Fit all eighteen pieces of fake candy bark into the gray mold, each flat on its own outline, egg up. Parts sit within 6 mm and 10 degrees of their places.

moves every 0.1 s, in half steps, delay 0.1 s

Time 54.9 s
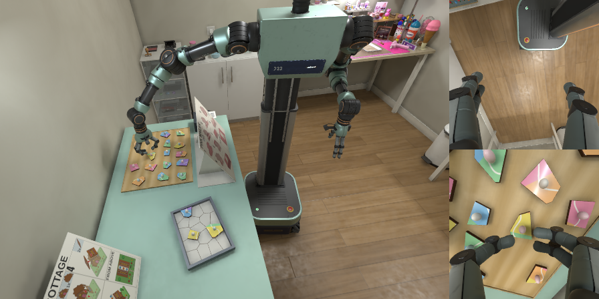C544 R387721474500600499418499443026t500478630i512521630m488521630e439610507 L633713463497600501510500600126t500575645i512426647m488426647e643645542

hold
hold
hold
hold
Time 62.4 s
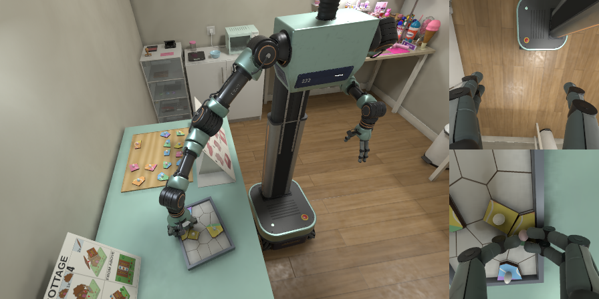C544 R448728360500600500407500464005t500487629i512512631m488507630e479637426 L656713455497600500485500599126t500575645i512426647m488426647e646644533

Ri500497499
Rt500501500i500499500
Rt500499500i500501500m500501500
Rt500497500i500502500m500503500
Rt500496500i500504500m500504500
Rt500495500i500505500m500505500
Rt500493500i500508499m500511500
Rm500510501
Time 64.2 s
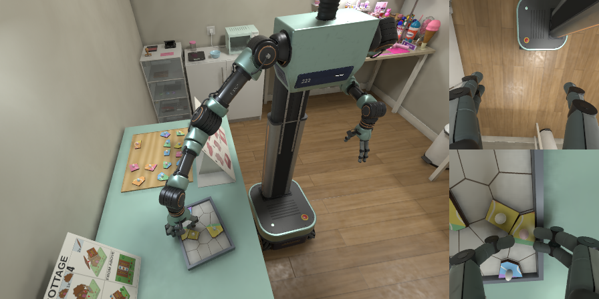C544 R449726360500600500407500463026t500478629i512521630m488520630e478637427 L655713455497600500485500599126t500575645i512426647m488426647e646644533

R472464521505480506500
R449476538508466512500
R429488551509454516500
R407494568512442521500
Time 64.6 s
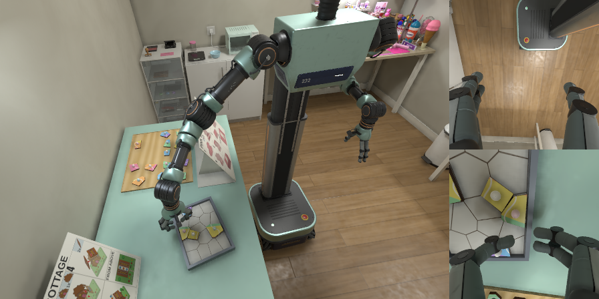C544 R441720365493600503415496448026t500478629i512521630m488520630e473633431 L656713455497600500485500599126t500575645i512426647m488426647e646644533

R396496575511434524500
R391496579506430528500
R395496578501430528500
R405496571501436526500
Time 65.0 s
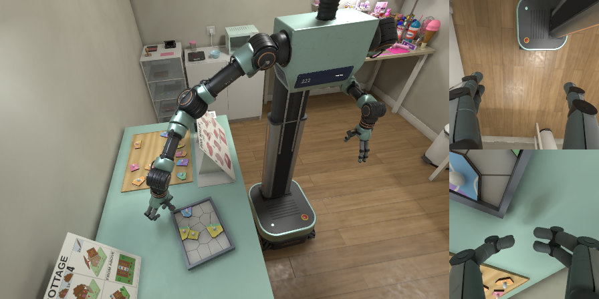C544 R419720380474597501449488415026t500478629i512521630m488521630e465625440 L655712455497600500485500599126t500575645i512426647m488426647e646644533

R418498561499446522500
R439498545498460516500
R460498529498474510500
R482498513498488505500
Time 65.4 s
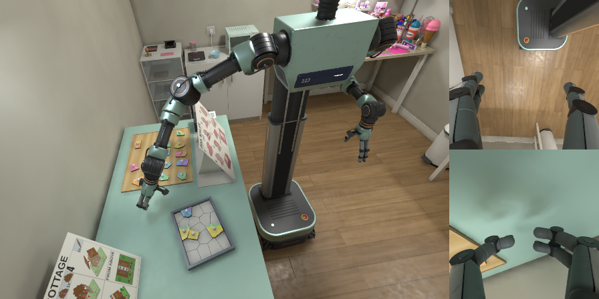C544 R403720391463592490483483403026t500478629i512521630m488521630e459616448 L655712455497600500485500599126t500575645i512426647m488426647e646644533

hold
hold
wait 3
R504498500
hold
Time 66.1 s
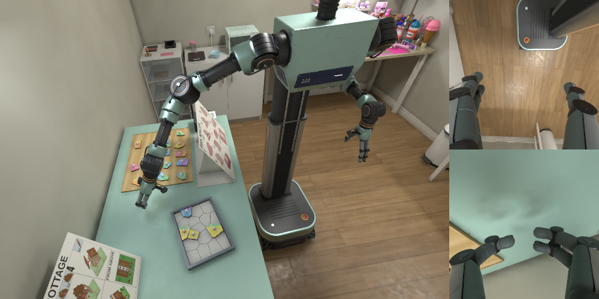C544 R402720392462592488487482403026t500478629i512521630m488521630e459615449 L655712455497600500485500599126t500575645i512426647m488426647e646644533

hold
hold
B497498496
B487491483
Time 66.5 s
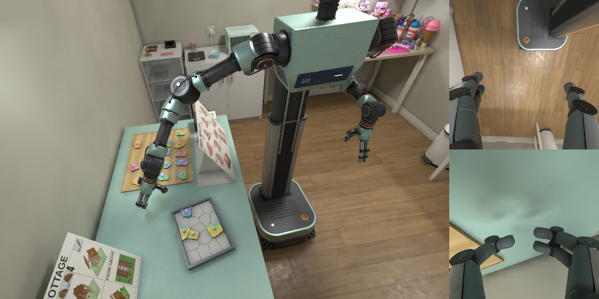C544 R402720392462592488487482403026t500478629i512521630m488521630e459615449 L655712455497600500485500599126t500575645i512426647m488426647e646644533

B474481466
B462473451
B456470444
B455470443
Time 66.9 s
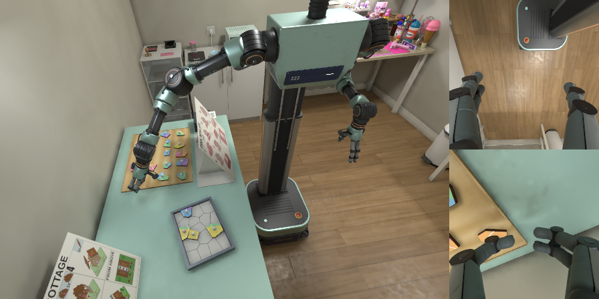C544 R388719413461592492479482404026t500478629i512521630m488521630e448615467 L646713456496600501493499600126t500575645i512426647m488426647e642644536

B462474452
B476483468
B490494486
hold
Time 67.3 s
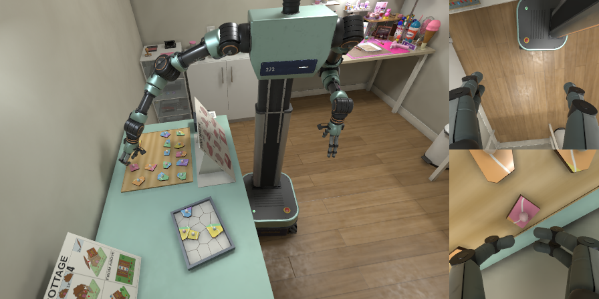C544 R364721459461592496465481408026t500478629i512521630m488521630e434615500 L625712464497600500507501600126t500575645i512426647m488426647e636644541

hold
hold
R494504507500500500500
R493504510
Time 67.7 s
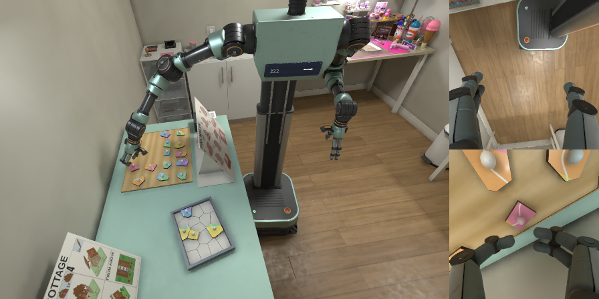C544 R367720456460592497465482408026t500478629i512521630m488521630e434615500 L628713461496600501507499600126t500575645i512426647m488426647e636644540

hold
hold
hold
hold
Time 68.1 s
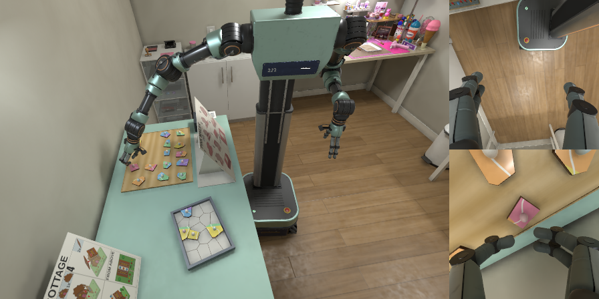C544 R366720457460592497466482408026t500478629i512521630m488521630e434616500 L627712463497600500507500600126t500575645i512426647m488426647e635644541

Rt500501500
R502508495t500505500i500496500m500495500
R504518489500498500500
R504528489t500504500i500496500
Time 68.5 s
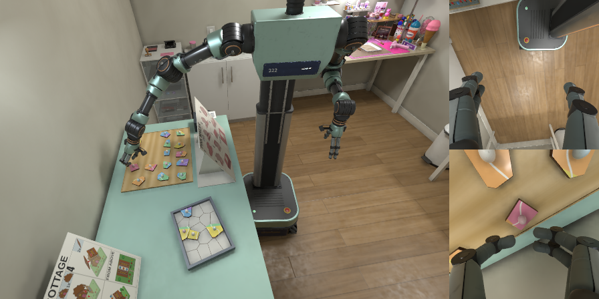C544 R366721456460592497466482408024t500479629i512521630m488520630e435617500 L627712462497600500507500600126t500575645i512426647m488426647e635644541

R504534494t500503500i500495500m500495500
R505532496m500495500
R504522498t500503500i500496500
Rt500503500i500495500m500495500
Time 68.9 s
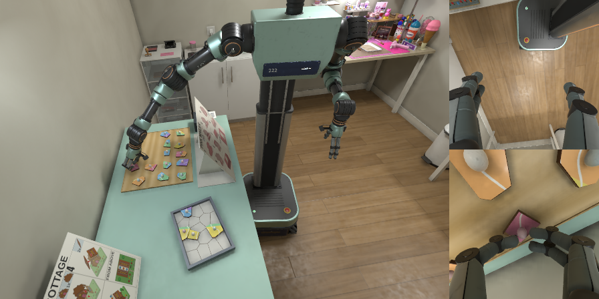C544 R366728455460592497466482408013t500484629i512515630m488513630e439626497 L627712462497600500507500600126t500575645i512426647m488426647e635644541

R501502502t500504500m500495500
Rt500504500i500495500m500495500
Rt500499500i500500501m500495500
Rt500500499i500499500m500501500
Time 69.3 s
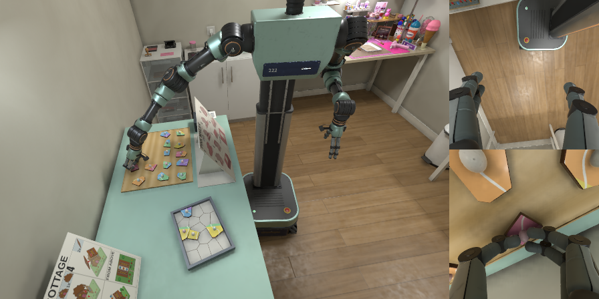C544 R366729455460592497467482407006t500487630i512512631m488508630e440628496 L627712462497600500507500600126t500575645i512426647m488426647e635644541

Rt500502498i500498498m500500499
Rt500503498i500497498m500500499
Rt500503499m500498499
R501496502
Rt500503499i500496499
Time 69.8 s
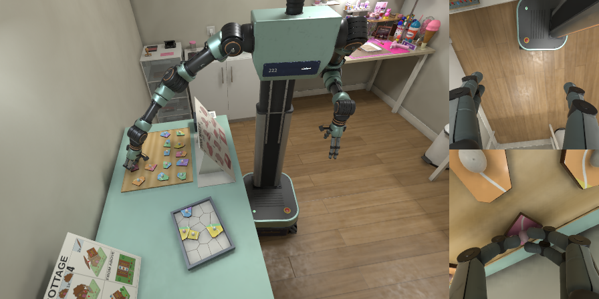C544 R366729455460592497467482408005t500487629i512512631m488507630e440628496 L627712462497600500507500600126t500575645i512426647m488426647e635644541

hold
hold
R501484502i500496498
R504470500
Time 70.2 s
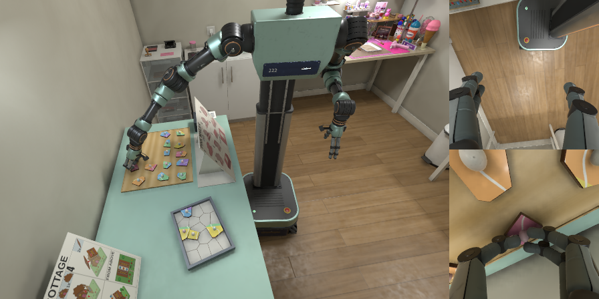C544 R366729455460592497467482408005t500487629i512512631m488506629e440627496 L627712462497600500507500600126t500575645i512426647m488426647e635644541

R520450491500504500500
R541440484500508500500
R555450480500510500500t500503499i500495498m500499500
R554472483499512498500
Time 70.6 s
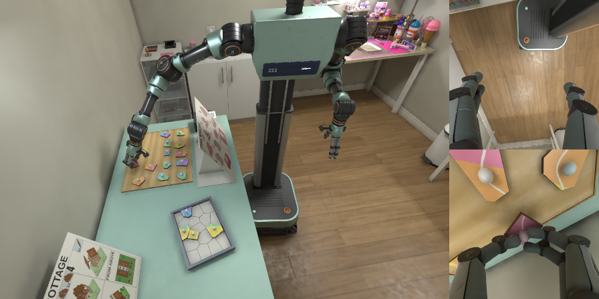C544 R370720453460591497464482408005t500487629i512512631m488506629e434616500 L627712462497600500507500600126t500575645i512426647m488426647e635644541

R534486487
R513494494t500504498
hold
Rt500503499
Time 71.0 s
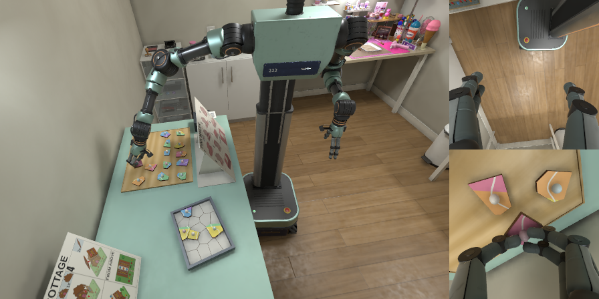C544 R377717451460592499459482411004t500487630i512512632m488505629e431609500 L627713462497600500507500600126t500575645i512426647m488426647e635644541

hold
B506504504
B516512511
Rt500502499i500496498m500501501 B527521519
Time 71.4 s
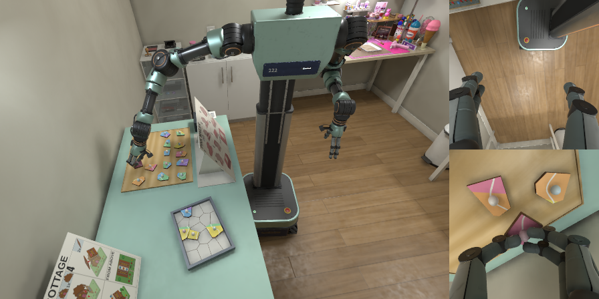C544 R377717449461592498460481410004t500487630i512512632m488505629e432609499 L628712462497600500506500600126t500575645i512426647m488426647e636644540

B537528526
B545534532
B550538535
B552541537
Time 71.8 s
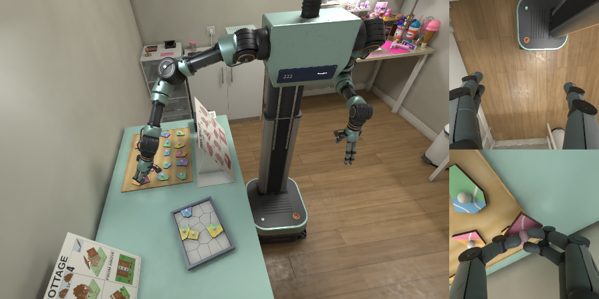C544 R395717418461592496467481407004t500487630i512512632m488505630e443609476 L644713451497600500499500600126t500575645i512426647m488426647e645644531

B550539536
B547537535
B540531530
B531524523
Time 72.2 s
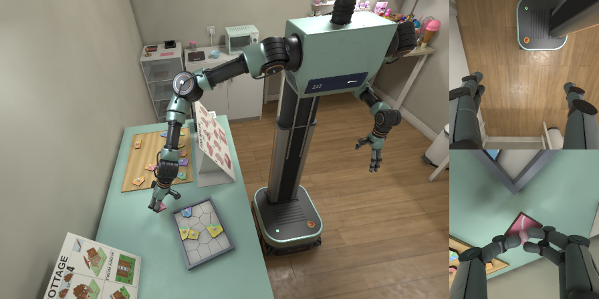C544 R421717380461592492477482404004t500487630i512512632m488506630e463609443 L665713438497600500489500599126t500575645i512426647m488426647e657644518

B520516515
B509507507
hold
hold
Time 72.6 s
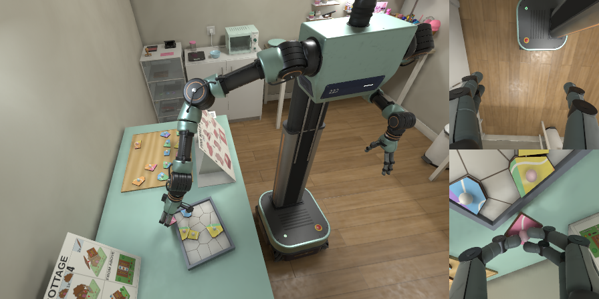C544 R432717367461592491480482404004t500487630i512512632m488506630e474609428 L674713435496600500485499599126t500575645i512426647m488426647e664644514

hold
hold
hold
hold
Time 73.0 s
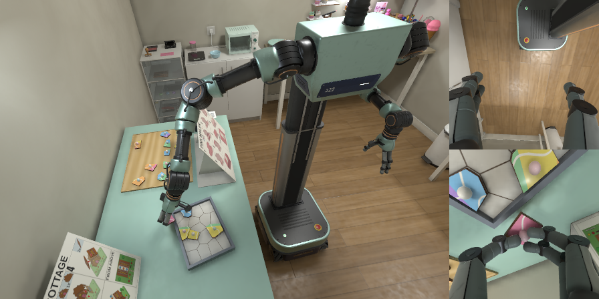C544 R431717369462592490480481404004t500487630i512512632m488506630e474609428 L672712436497600500485500599126t500575645i512426647m488426647e663644513

hold
hold
hold
hold
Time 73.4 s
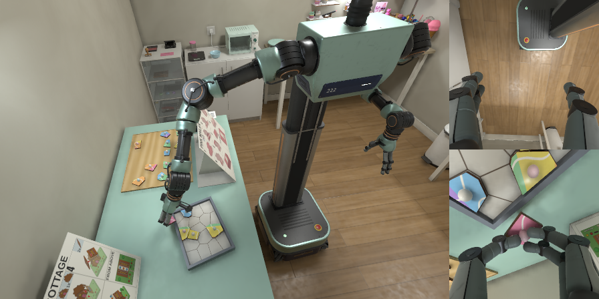C544 R431717368461592490480482404004t500487630i512512632m488506630e474609428 L673713435497600500485500599126t500575645i512426647m488426647e663644513

R514496487500502500500
R526496471500506500500
R545498449500510500500
R559502430500514500500
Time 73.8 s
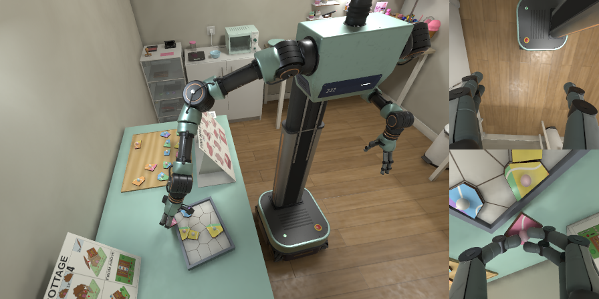C544 R434717364461592492478482404004t500487630i512512632m488506630e475611428 L673712435497600500485500599126t500575645i512426647m488426647e664644513

R573504413501516502500
R582506404501518502500
R582504404498518501500
R570504416498516501500
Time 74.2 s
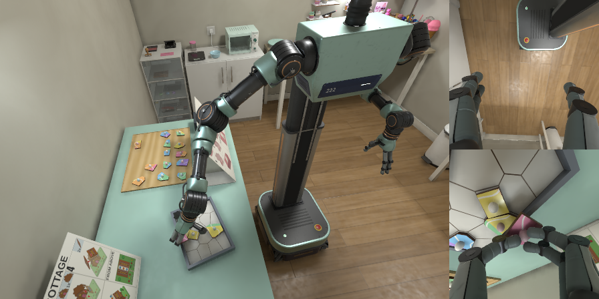C544 R449718347461592497467482407004t500487630i512512632m488506630e485630421 L673712435497600500485500599126t500575645i512426647m488426647e664644513

R555502436500512500500
R535502460501508502500
R516498482
R506498495
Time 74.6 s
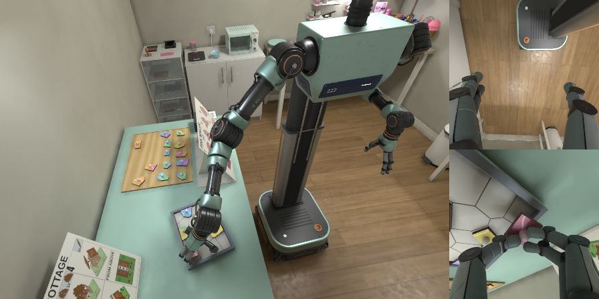C544 R458719335460592500459482410004t500487630i512512632m488506630e498640409 L673713435497600500485500599126t500575645i512426647m488426647e663644513

hold
hold
R505506502498496501500
R507514501500494500500
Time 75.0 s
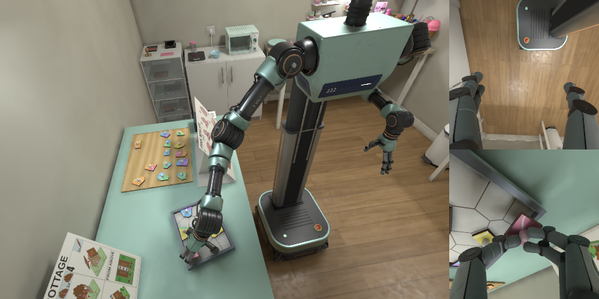C544 R459719335460592500459482410004t500487630i512512632m488506630e499640408 L673712435497600500485500599126t500575645i512426647m488426647e663644513

R507520501
R506518499499496498500
R505516502
R502508504
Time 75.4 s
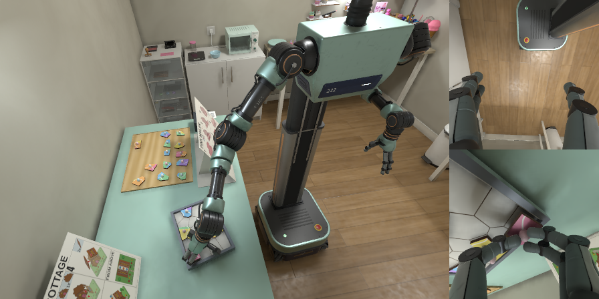C544 R460724334460592498463482409004t500487630i512512632m488506630e501642408 L673713435497600500485500599126t500575645i512426647m488426647e663644513

hold
R501498502
hold
hold
R502500499500502500500
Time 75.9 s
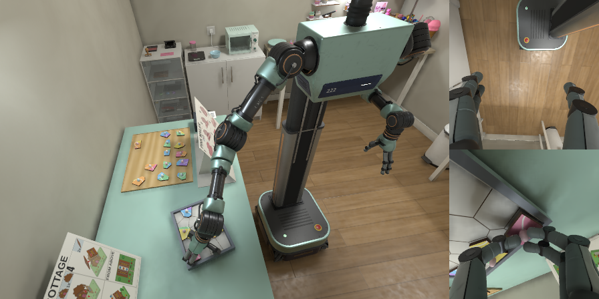C544 R460725334460592498463482409004t500487630i512512632m488506630e501642408 L673712435497600500485500599126t500575645i512426647m488426647e663644513

R502502499
R503506501
R501510502
R501510502
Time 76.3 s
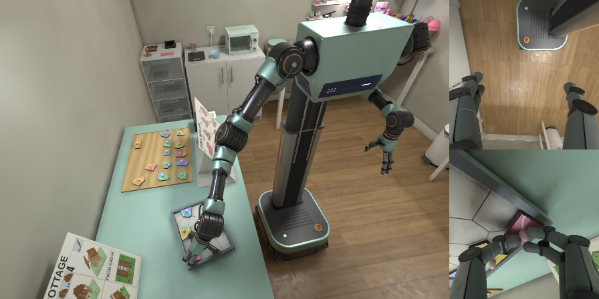C544 R460726334461592498462482409004t500487630i512512632m488506630e502642407 L673713435497600500485500599126t500575645i512426647m488426647e663644513

R501506502
R501502502
hold
hold
